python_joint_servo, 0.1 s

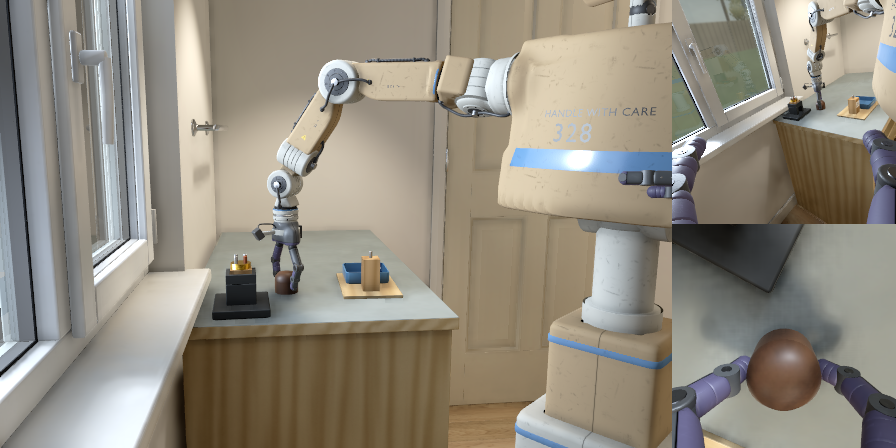R joints -66 115 -25 71 4 28 -146, 186 -695 31, 0 0 -100, -17 -99 0, 48, tips 0 -33 145, 0 32 146. L joints 3 37 8 136 -66 22 137, 270 106 322, 11 -99 -7, -98 -10 -18, 126, tips 0 75 146, 0 -74 147. Torso joints 537. Base. Camera 1037 348 389, -69 -71 -16, -72 70 0
right.servo_j([-1.149, 2.001, -0.434, 1.244, 0.065, 0.491, -2.555])
right.gripper.move(0.048)
right.move_thumb(0.000, -0.033, 0.145)
right.move_index(0.000, 0.032, 0.146)
left.servo_j([0.049, 0.647, 0.137, 2.374, -1.144, 0.387, 2.387])
left.gripper.move(0.126)
left.move_thumb(0.000, 0.075, 0.146)
left.move_index(0.000, -0.074, 0.147)
torso.move(0.537)
base.move(0.000, 0.000, 0.000)

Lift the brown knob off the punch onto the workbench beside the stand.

right.servo_j([-1.154, 1.968, -0.364, 1.232, -0.012, 0.486, -2.612])
right.gripper.move(0.033)
right.move_thumb(0.000, -0.011, 0.139)
right.move_index(0.000, -0.003, 0.134)
left.servo_j([0.051, 0.647, 0.138, 2.376, -1.143, 0.387, 2.393])
torso.move(0.536)
